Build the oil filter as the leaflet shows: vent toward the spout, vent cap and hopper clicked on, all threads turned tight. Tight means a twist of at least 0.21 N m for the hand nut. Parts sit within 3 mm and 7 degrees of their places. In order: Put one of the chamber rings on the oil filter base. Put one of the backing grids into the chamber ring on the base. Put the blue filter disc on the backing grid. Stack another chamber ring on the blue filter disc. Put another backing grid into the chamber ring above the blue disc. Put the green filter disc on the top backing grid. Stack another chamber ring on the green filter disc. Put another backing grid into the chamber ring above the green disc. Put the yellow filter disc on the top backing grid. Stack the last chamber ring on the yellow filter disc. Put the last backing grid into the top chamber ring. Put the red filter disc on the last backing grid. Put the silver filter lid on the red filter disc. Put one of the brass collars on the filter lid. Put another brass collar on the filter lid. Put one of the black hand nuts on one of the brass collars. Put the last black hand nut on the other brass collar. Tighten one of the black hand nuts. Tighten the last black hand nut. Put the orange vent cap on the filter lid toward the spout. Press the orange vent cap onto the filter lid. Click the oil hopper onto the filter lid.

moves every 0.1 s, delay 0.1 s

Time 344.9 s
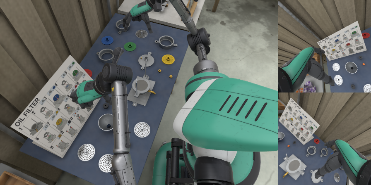C559 R495664436498600492401499516096t515488623i524605624m506606625r490540566l479539559e571682439 L457656340500600501599501486096t515512623i524395624m506394625r490460566l478461560e495636256

R479506505501499500500e488499500
R480510503
R479507503502500500500e487501499
R479506502503500500500e489498499
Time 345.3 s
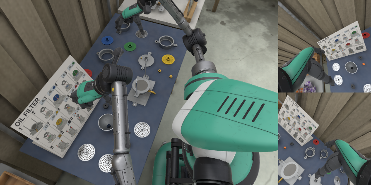C559 R485668438499600492401500515096t515488623i524605624m506606625r490540566l479539559e565683439 L457657340500600501599500486096t515512623i524395624m506394625r490460567l478461560e494637256

R482505501503499500500e493494500
R486505501503499500500e494496500 L501501499
R488503502502500500500e494496500
R489502501502500500500e494497499
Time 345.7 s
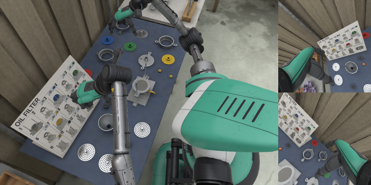C559 R477670439500600497401500514096t515488623i524605624m506606625r490540566l479539559e561682438 L457657340500600501599500486096t515512623i524395624m506394625r490460567l478461560e494637256

R492501501502500500500e496498499
R494500500502500500500e500495500
R497501500e500498500
hold
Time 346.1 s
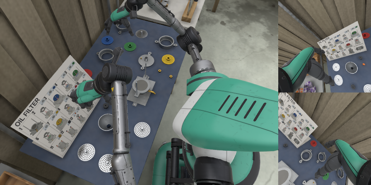C559 R473671439500600499401500514096t515488623i524605624m506606625r490540566l479539559e559680438 L457657340500600501599500486096t515512623i524395624m506394625r490460567l478461560e494636256

hold
hold
hold
hold
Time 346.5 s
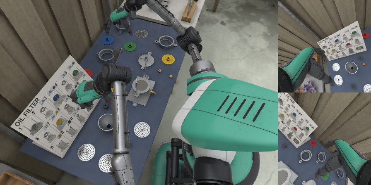C559 R473671440500600500401500514096t515488623i524605624m506606625r490540566l479539559e559680438 L457657340500600501599500486096t515512623i524395624m506394625r490460567l478461560e494637256

hold
L499499499
L497499494501501499500
L494499487502502498500
L490499478503503497500e493512480
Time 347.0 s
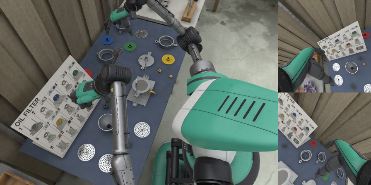C559 R473671440500600500401500514096t515488623i524605624m506606625r490540566l479539559e559680438 L456657339500600501599500486096t515512623i524395624m506394625r490460567l478461560e494637255

L485498469504503496500e491518474
L481499460504503496500e492522466
L479501451505504496500e494525460
L478503442505504497500e497531455
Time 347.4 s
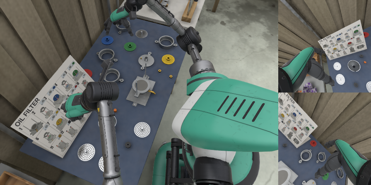C559 R473671440500600500401500514096t515488623i524605624m506606625r490540566l479539559e559680438 L450656327506600507598496481096t515512623i524395624m506394625r490460567l478461560e491644243

L478506433505503498500e502534452
L479510427504501499500e508534451
L482512422502500500500e515533450
L488514419501499502500e522531453
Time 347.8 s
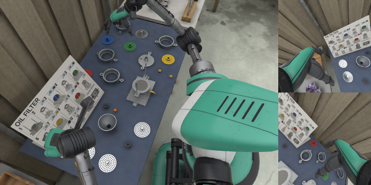C559 R473671439500600500401500514096t515488623i524605624m506606625r490540566l479539559e558681438 L441659299509599514597494477096t515512623i524395624m506394625r490460567l478461560e492658223

L493515419499498502500e526531456
L499515422497497503500e530525461
L504515427495497503500e532521466
R500499501 L508511434494497503500e533515471
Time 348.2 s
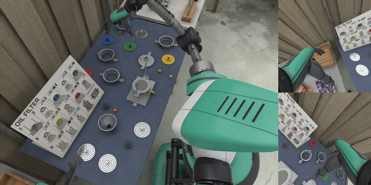C559 R473671439500600500401500514096t515488623i524605624m506606625r490540566l479539559e558681438 L437666264505599513598498480096t515512623i524395624m506394625r490460567l478461560e503671203

L510510443493497502500e531509477
L511507453493497501500e526506483
L510504464494497501500e522504487
L508504476495498501500e516503491
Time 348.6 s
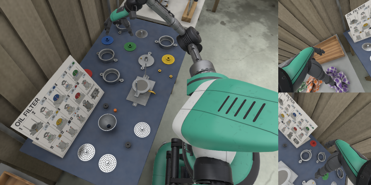C559 R473671440500600500401500514096t515488623i524605624m506606625r490540566l479539559e559680438 L441670239501600505599500484096t515512623i524395624m506394625r490460566l478461560e517676193

L504502487e508502496
hold
L500499499
hold
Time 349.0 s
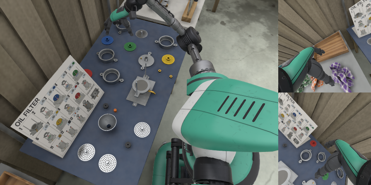C559 R473671440500600500401500514096t515488623i524605624m506606625r490540566l479539559e559680438 L443671232500600500599500486096t515512623i524395624m506394625r490460567l478461560e521677190

hold
hold
B499496501
B498489503
B496481505
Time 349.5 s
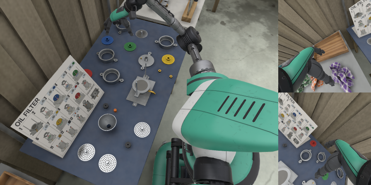C559 R473671440500600500401500514096t515488623i524605624m506606625r490540566l479539559e559680439 L444672232500600501599500486096t515512623i524395624m506394625r490460567l478461560e521677191

B495474506
B494467508
B493461510
B492456511
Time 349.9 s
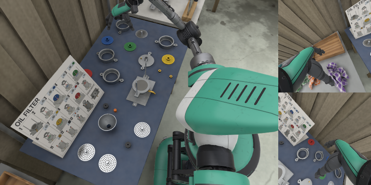C559 R474671450500600500401500512096t515488623i524605624m506606625r490540566l479539559e560680449 L449671241500600500599500488096t515512623i524395624m506394625r490460566l478461560e527677200

B491452512
L501499502 B490448513
B490445514
B490444514
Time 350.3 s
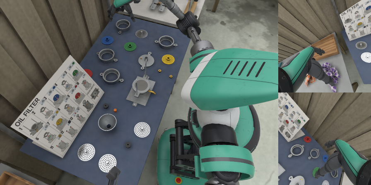C559 R476671466500600500400500508096t515488623i524605624m506606625r490540566l479539559e561680467 L459671257500600500600500492096t515512623i524395624m506394625r490460566l478461560e537677218

B490444514
B490444514
B490446514
B491449513
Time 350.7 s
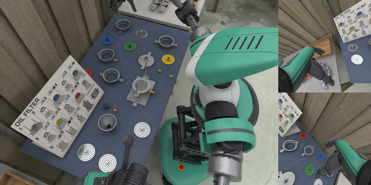C559 R477671485500600500400500504096t515488623i524605624m506606625r490540566l479539559e562680490 L469671275500600500600500496096t515512623i524395624m506394625r490460567l478461560e549677240

B492453512
B492458511
B493463510
B494469508
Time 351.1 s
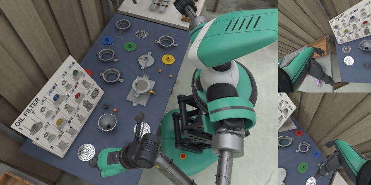C559 R477671501500600500400500501096t515488623i524605624m506606625r490540566l479539559e562680509 L476671291500600500600500500096t515512623i524395624m506394625r490460567l478461560e558677258

B495476506
B497484504
B499491502
hold
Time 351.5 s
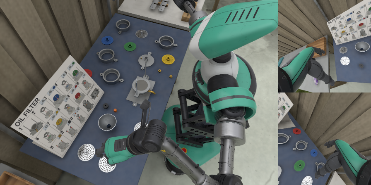C559 R477671508500600499400500499096t515488623i524605624m506606625r490540566l479539559e561680519 L480671298500600500600500501096t515512623i524395624m506394625r490460567l478461560e562677268

hold
hold
hold
hold
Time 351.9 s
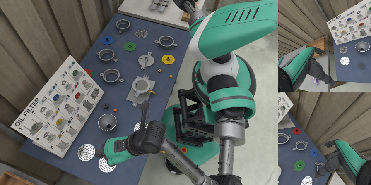C559 R477671508500600500400500499096t515488623i524605624m506606625r490540566l479539559e561680520 L479671298500600500600500501096t515512623i524395624m506394625r490460567l478461560e562677269

hold
hold
hold
R497509507500499500500t500505501i500491501m500494500 L496512502500503500500t500495501i500509501m500506500
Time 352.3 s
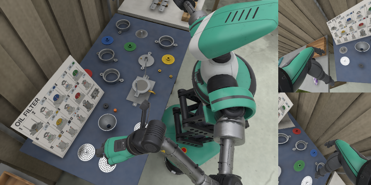C559 R477671508500600500400500499096t515488623i524605624m506606625r490540566l479539559e561680520 L479671298500600500600500501096t515512623i524395624m506394625r490460567l478461560e562677269

R493520515500498500500t500511501i500486501m500489500 L492526505500507500500t500489501i500514501m500511500
R489532523500497500500t500511501i500486500m500488500 L487541508500510500500t500489501i500514501m500512500
R487540528500497500500t500513500i500489500m500488500 L483551509500512500500t500487500i500511500m500512500
R485546532500496500500t500512500i500488500m500488500 L481559509500514500500t500488500i500511500m500512500
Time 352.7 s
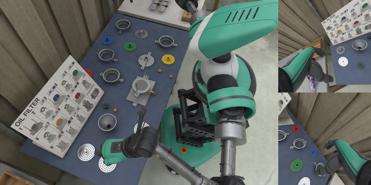C559 R473682515501600500400501495079t515499624i524590625m506595625r490540566l479539559e565681521 L475684300500600500600500490079t515501624i524409626m506405625r490460566l478461560e565679268

R484549533501496501500t500513500i500487500m500488500 L481562510501515500500t500487500i500511500m500512500
R484551533501496501500t500513500i500488500m500488500 L480562510501514500500t500487500i500511500m500512500
R485551533500496501500t500511500i500488500m500488500 L480562510501514501500t500489500i500512500m500512500
R485551533500496501500t500510500i500490500m500488500 L480562510500515501500t500490500i500512500m500512500
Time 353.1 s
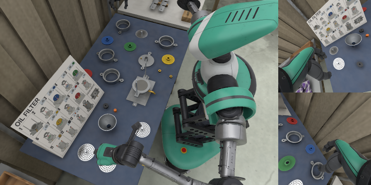C559 R466703529501600500401501489048t515514624i524576625m506580625r490540566l479539559e568683521 L467711304501600500595499469049t515486624i524423626m506420625r490460566l478461560e566683268

R484551534500496500500t500509500i500495500m500489500 L480561510500515501500t500491500i500506500m500512500e485515506
R484552533501496500500t500508500i500497500m500495500 L482558509500513501500t500491500i500505500m500505500
R485552531501496501500t500503500m500497500 L486551507500510501500t500497500m500504500
R489550525t500499500 L492540505500506500500t500497500
